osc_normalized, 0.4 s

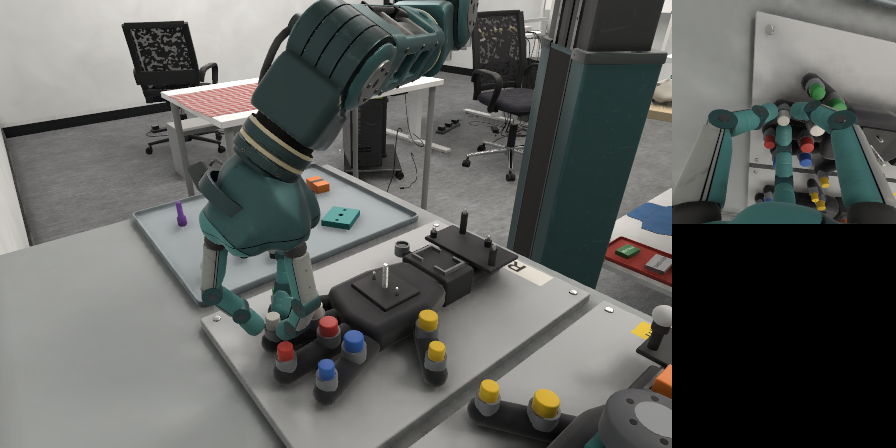R 318 517 53, 0 0 -100, -92 -39 0, 18, tips 0 -17 152, 15 9 153, -14 8 152. Base. Camera 211 845 332, 12 -88 -47, -99 -12 -3

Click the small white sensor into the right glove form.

[0.000, 0.000, 0.120, 0.000, 0.000, 0.000, 0.74, 0.000, -0.009, 0.000, 0.000, 0.000, 0.000, 0.000, 0.000, 0.000, 0.000, 0.000, 0.000]
